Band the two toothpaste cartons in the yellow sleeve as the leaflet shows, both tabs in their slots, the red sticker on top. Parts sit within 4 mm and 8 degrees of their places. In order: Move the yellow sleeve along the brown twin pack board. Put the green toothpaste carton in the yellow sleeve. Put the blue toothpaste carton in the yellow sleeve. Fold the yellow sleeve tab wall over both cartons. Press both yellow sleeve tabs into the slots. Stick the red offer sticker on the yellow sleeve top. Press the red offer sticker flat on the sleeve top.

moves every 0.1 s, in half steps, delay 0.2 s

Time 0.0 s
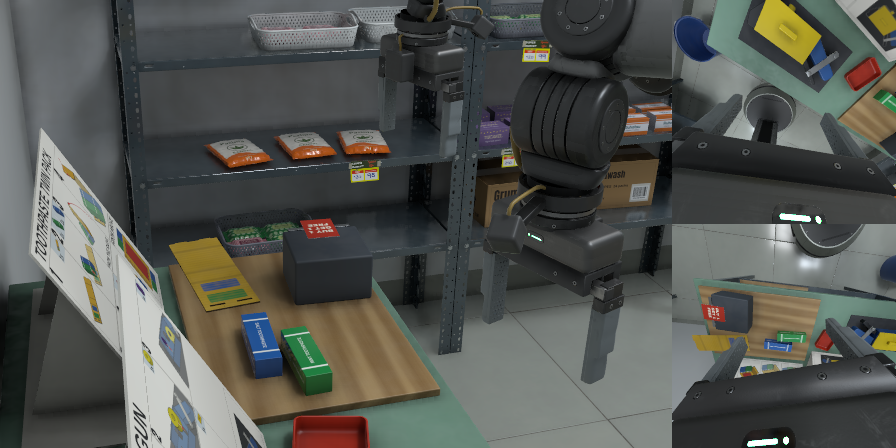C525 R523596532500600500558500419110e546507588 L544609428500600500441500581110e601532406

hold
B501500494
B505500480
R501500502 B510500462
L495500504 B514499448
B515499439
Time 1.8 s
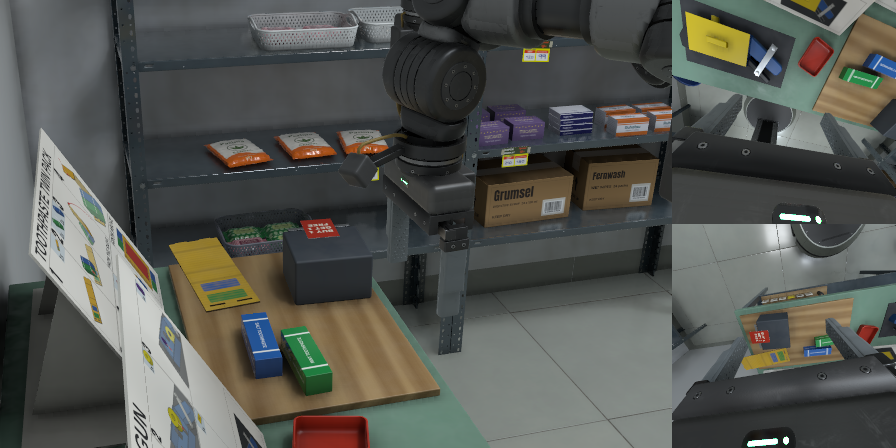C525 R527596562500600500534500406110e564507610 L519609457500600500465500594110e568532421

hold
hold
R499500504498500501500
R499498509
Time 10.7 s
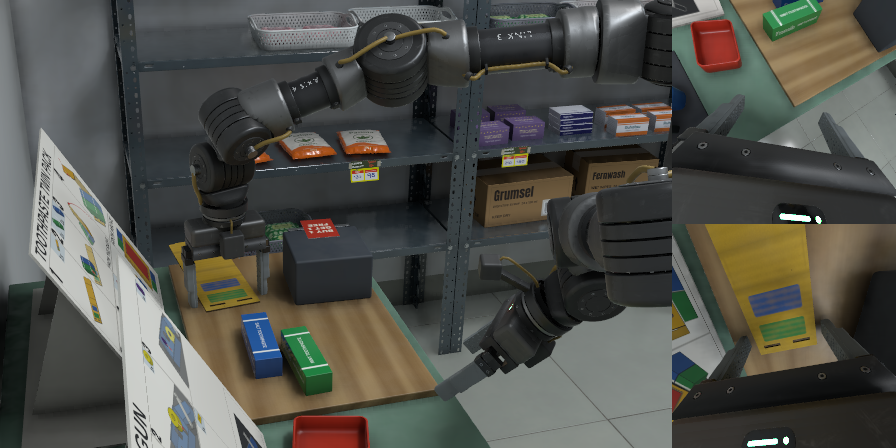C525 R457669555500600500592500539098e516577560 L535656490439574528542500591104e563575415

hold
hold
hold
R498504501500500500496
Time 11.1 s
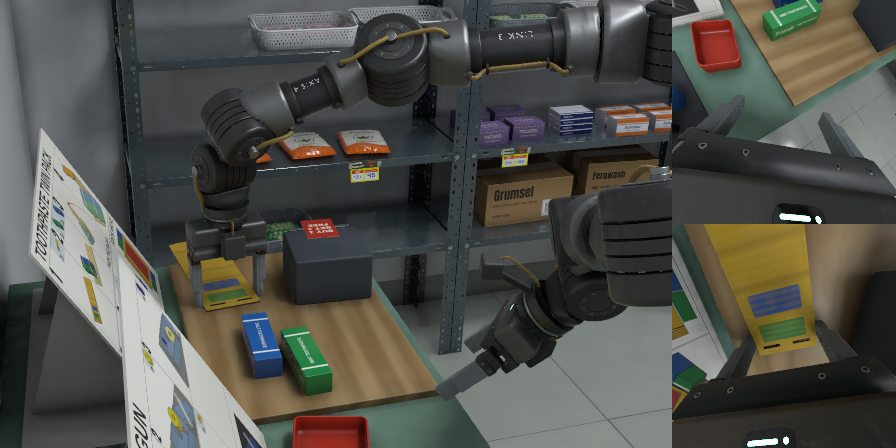C525 R457669555500600500592500539083e517577560 L535656490439574528542500591104e563575415

R498504501500500500505
hold
hold
R500496500
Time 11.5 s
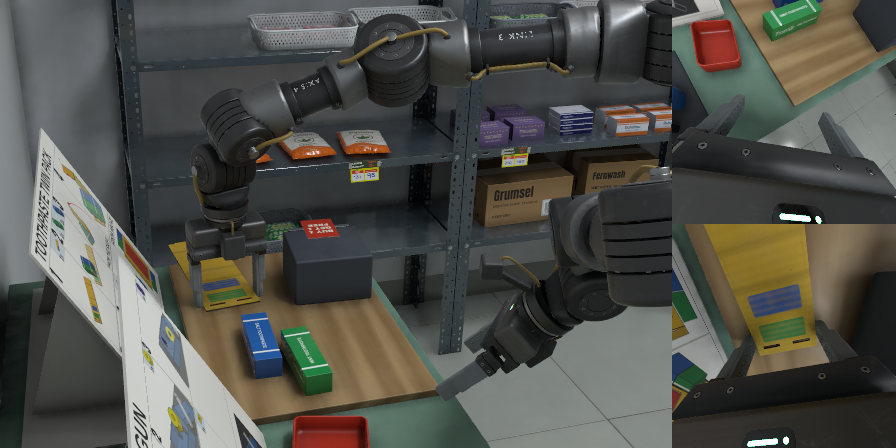C525 R457669555500600500592500539083e517577560 L535656490439574528542500591104e563575415

R500488500
R501468496
R503450491
R508436485
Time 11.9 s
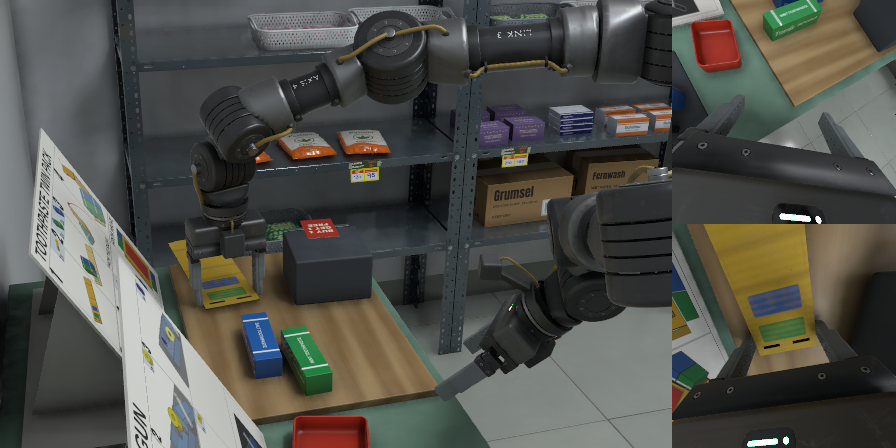C525 R457668555500600500592500539083e516576561 L535656490439574528542500591104e563575415

R513434477 L502500499
R520438460
R528444444499502498500
R535450434499506498500
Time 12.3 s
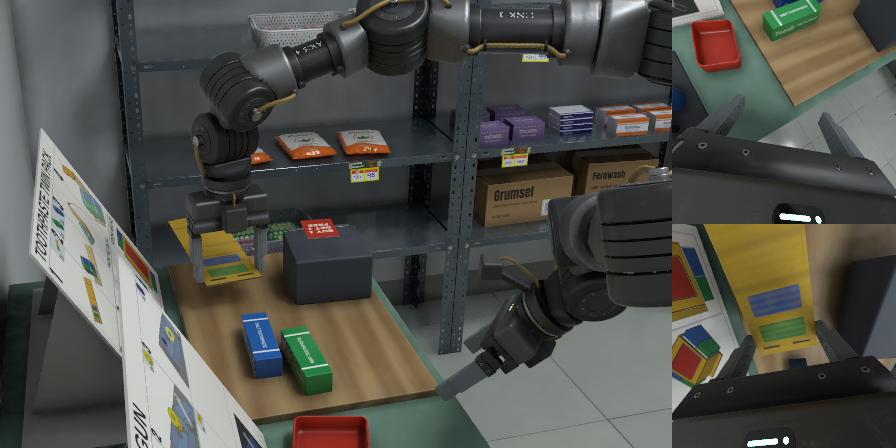C525 R459655551499600500592501539083e516567565 L535656490439574528542500591104e563575415

R542456425500510500500
R548464423500514500500
R552470422500518500500e503472495
R554476423499524498500e503464484
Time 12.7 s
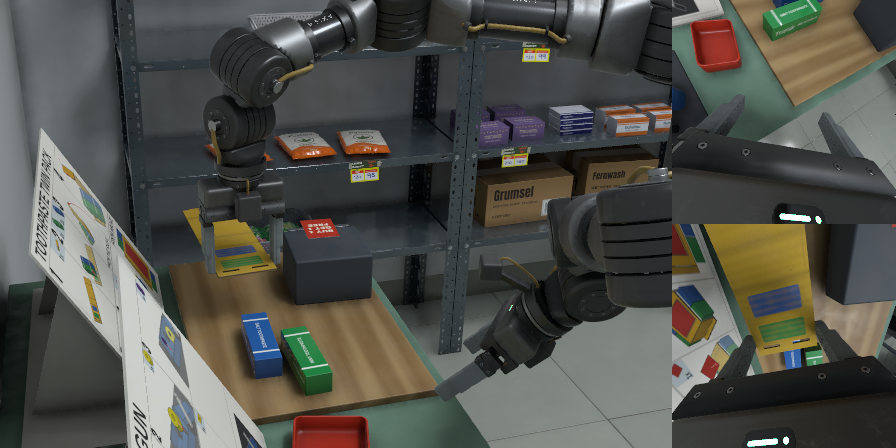C525 R466646537499600500594501534083e517559567 L535656490439574528542500591104e563575415

R559480424499528498500e501470478
R561482425499530498500e501474478
R564484426500530500500e502474474
R571490434500536500500e502482480
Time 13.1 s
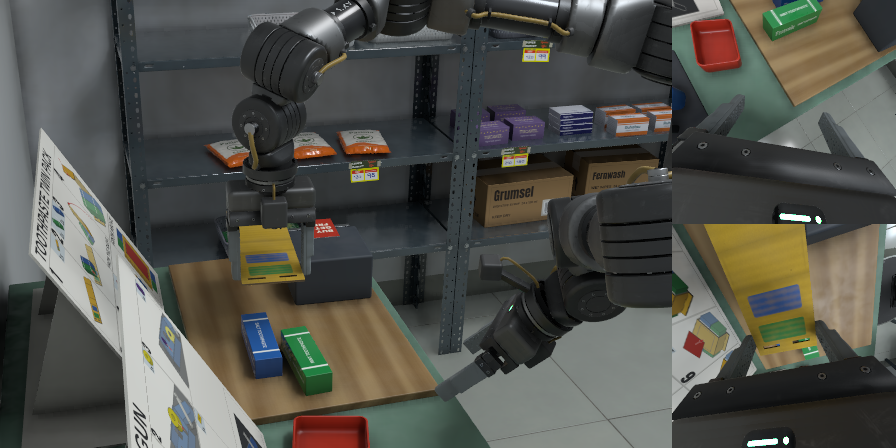C525 R478641521499600500599501517083e517553565 L535656490439574528542500591104e563575415

R577496445499542498500e502488487
R584502453499548498500e501490491
R586508461499550498500e499498492
R580518467499544498500
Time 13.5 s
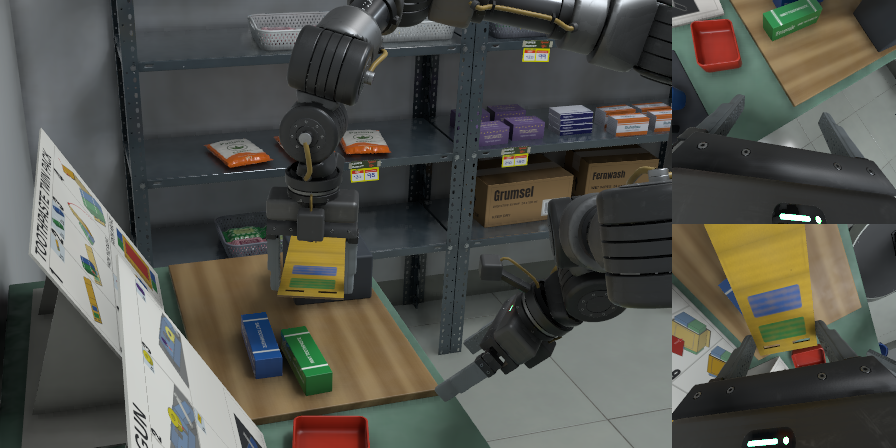C525 R492639509499600500600501490083e518549561 L535656490439574528542500591104e563575415

R568532475499536498500
R548550486500524500500
R532564494500514500500
R518570498
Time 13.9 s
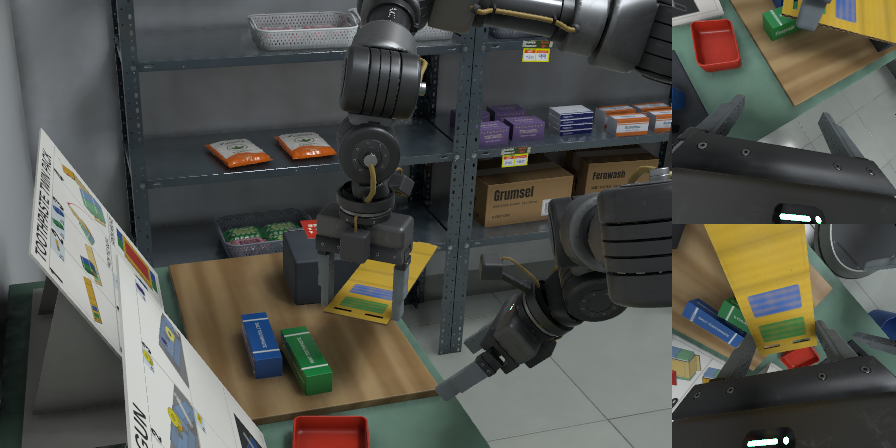C525 R508644502500600500593500462083e517551558 L535656490439574528542500591104e563575415

R513570500
R506566500
R503562501500502500500
R500552500
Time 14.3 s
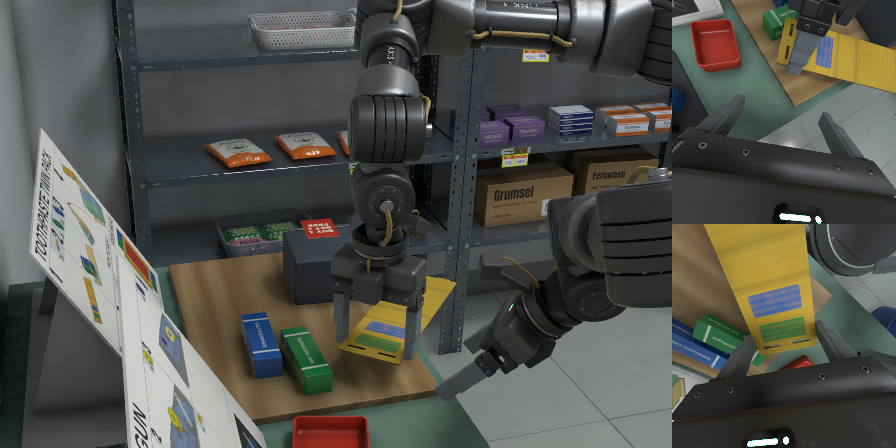C525 R511658502500600500591500458083e516561556 L535656490439574528542500591104e563575415

R501542502
R500524500
R500512500498500501511
hold
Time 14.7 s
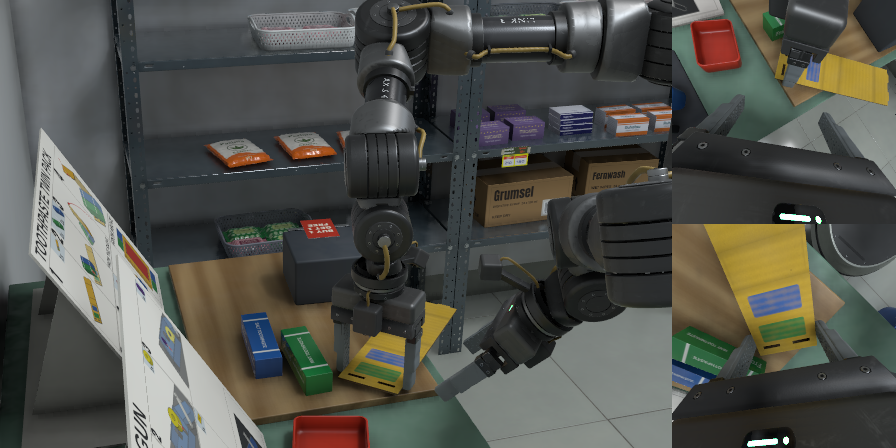C525 R511668502500600500591500458083e516569555 L535656490439574528542500591104e563575415

R502504499
hold
hold
hold
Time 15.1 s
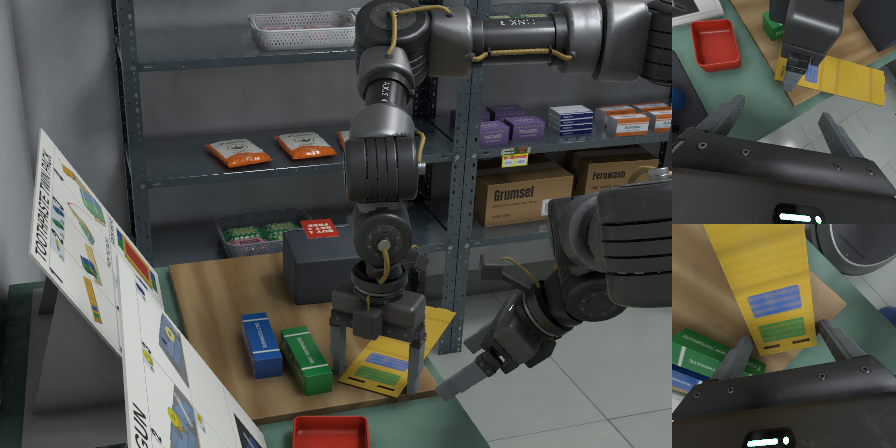C525 R511669502500600500591500458094e516570555 L535656490439574528542500591104e563575415

hold
R500492500 L500486500
R498478501500498500500 L500472500
R494456500500492500500 L500456500
R485440501500486500460 L502448499500502500500
R473434501500472500460 L500450500
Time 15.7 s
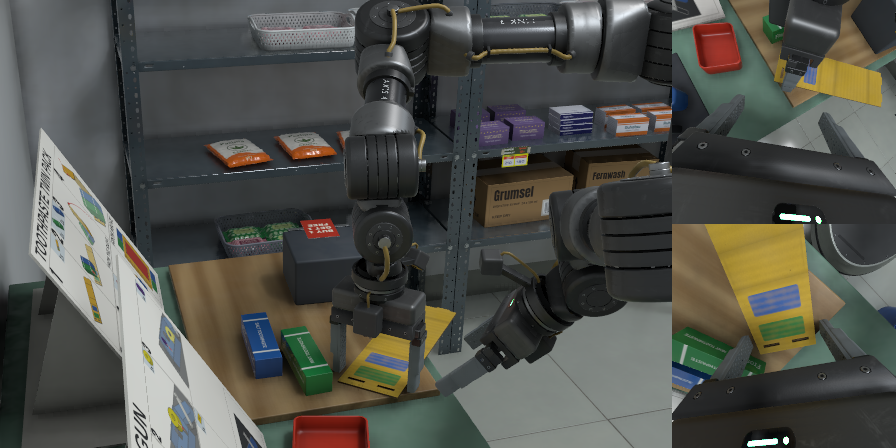C525 R511667502500600500591500458094e516569556 L535654490439574528542500591104e562573415

R458438501500458500460 L499462498
R444454502500442500468 L499480498e501474504
R436472504500434500500
R438488504500436500500
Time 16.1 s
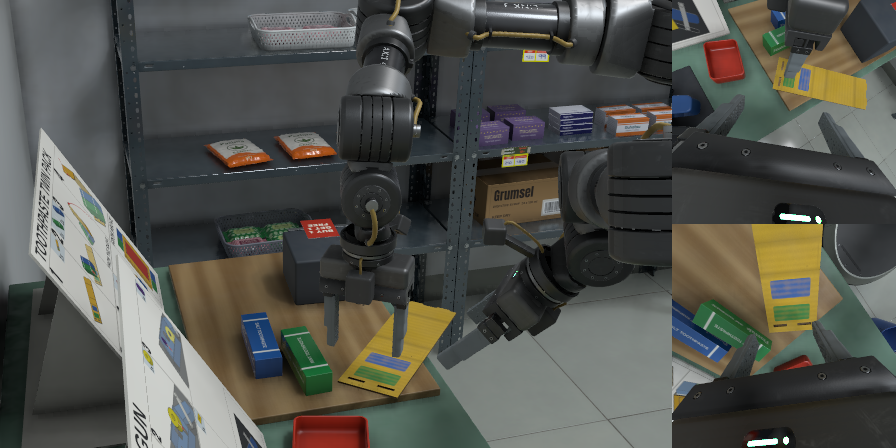C525 R506655502500600499597500476068e516560557 L535644490439574529543500591104e562565414

R444494502501444502500e502482474
R461498503501460502500 L500500500
R475498500501474502500
R488498502500486500500
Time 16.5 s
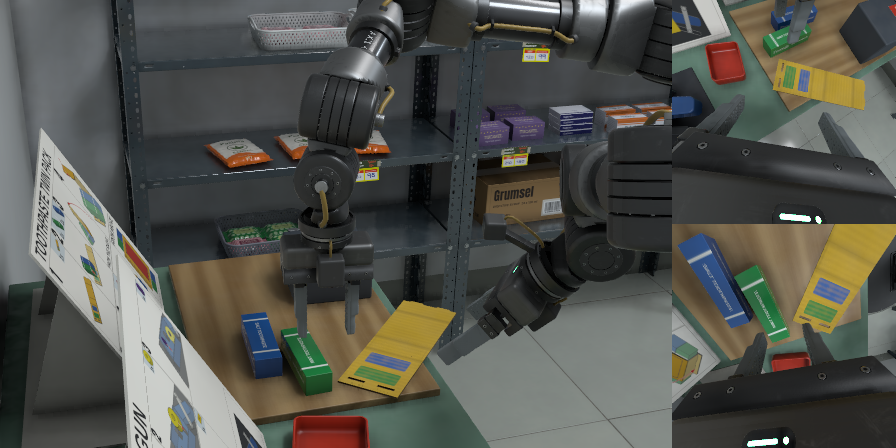C525 R494651503500600500598500519051e516556554 L535643490440574529543500590104e562564415

hold
R500500500
hold
hold
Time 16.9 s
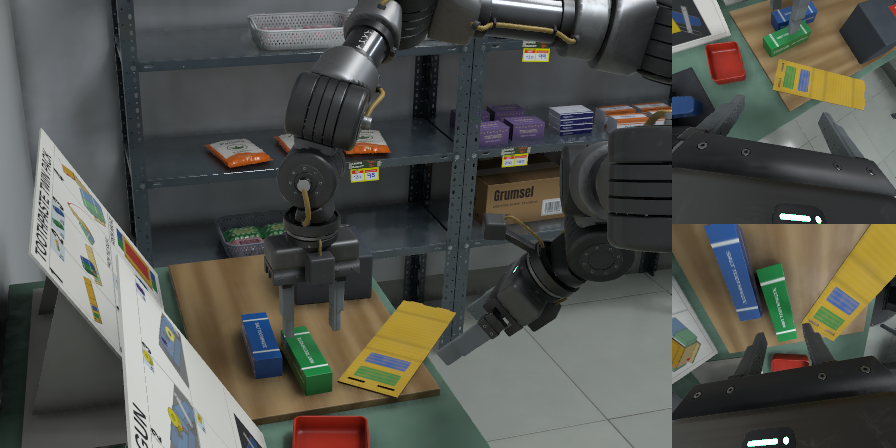C525 R490651503500600500595500531051e517555552 L535643490440574529543500591104e562564415

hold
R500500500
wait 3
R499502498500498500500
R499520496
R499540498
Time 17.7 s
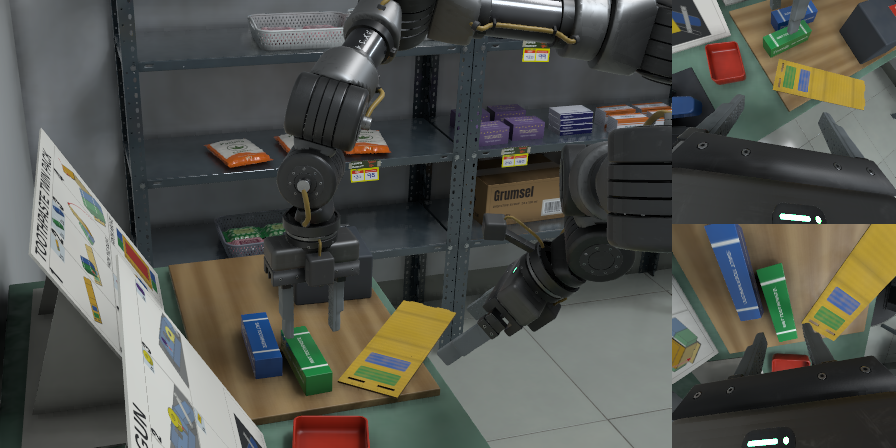C525 R490651503500600500595500531051e517555552 L535643490440574529543500591104e562564415

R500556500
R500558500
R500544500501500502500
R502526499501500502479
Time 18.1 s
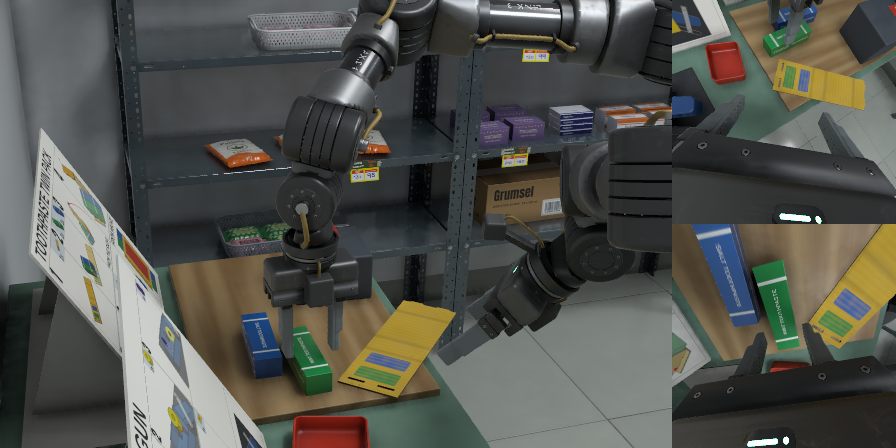C525 R490660503500600500595500532051e516560551 L535643490440574529543500591104e562564415

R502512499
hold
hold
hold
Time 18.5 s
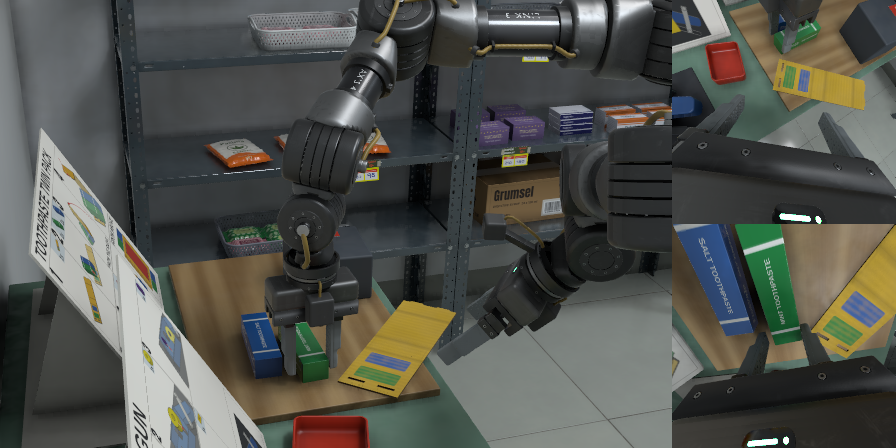C525 R490665503500600500595500532038e516564549 L535643490440574529543500590104e562564415

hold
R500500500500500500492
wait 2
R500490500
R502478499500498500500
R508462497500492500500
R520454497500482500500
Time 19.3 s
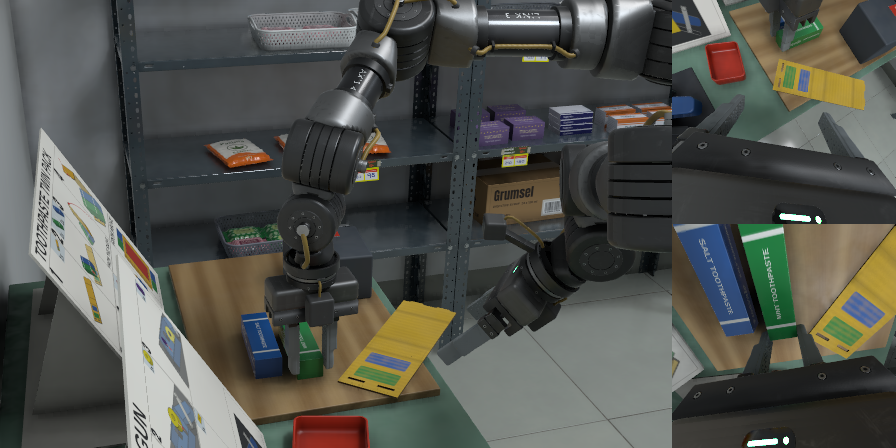C525 R490664503500600500595500532035e516564550 L535643490440574529543500591104e562564415

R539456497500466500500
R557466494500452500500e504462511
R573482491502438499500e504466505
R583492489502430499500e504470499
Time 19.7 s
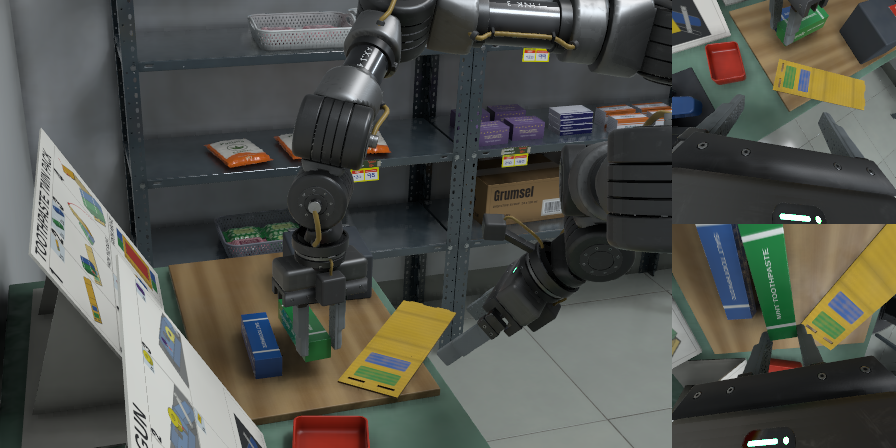C525 R494656502499600500590501544035e516558552 L535643490440574529543500590104e562564415

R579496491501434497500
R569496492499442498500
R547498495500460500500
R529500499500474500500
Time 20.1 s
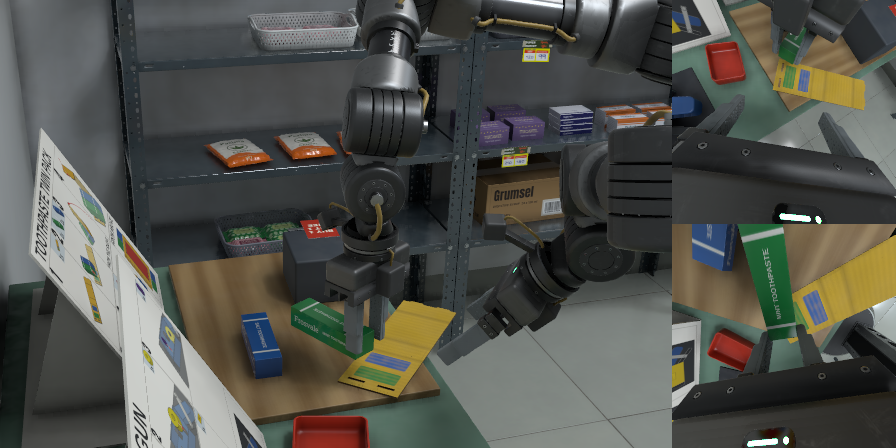C525 R509654500499600500561500579035e517552552 L535643490440574529543500590104e562564415

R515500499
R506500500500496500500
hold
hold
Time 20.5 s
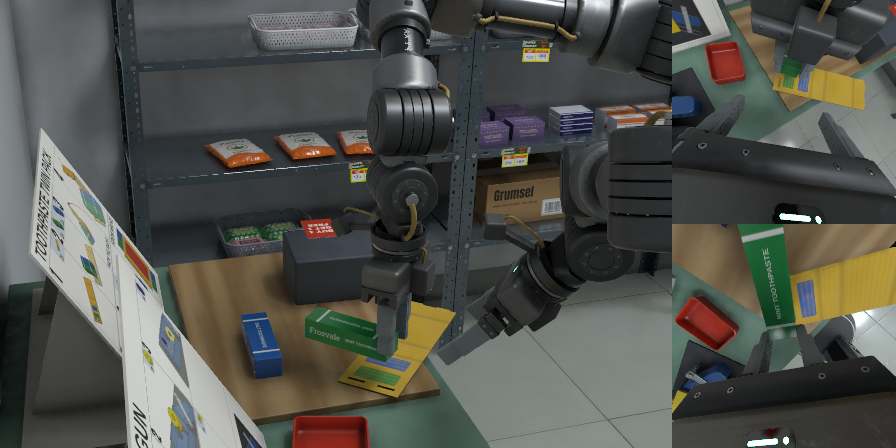C525 R517654500500600500543501590035e517551552 L535643490440574529543500591104e562564415

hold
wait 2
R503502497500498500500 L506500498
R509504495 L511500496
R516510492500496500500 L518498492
